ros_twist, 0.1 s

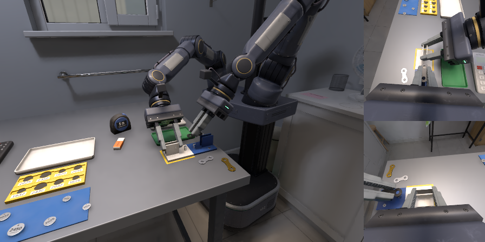R 621 278 35, 12 72 -68, 99 -15 0, 40. L 547 290 67, 63 -11 -77, -17 -99 0, 11. Camera 827 694 312, -46 -79 -40, -86 51 -2

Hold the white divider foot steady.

right_twist: {linear: {x: -0.009, y: 0.002, z: 0.000}, angular: {x: 0.00, y: 0.00, z: 0.00}}
right_gripper: {position: 0.030}
left_twist: {linear: {x: 0.001, y: 0.004, z: -0.011}, angular: {x: 0.00, y: 0.00, z: 0.00}}
left_gripper: {position: 0.000}
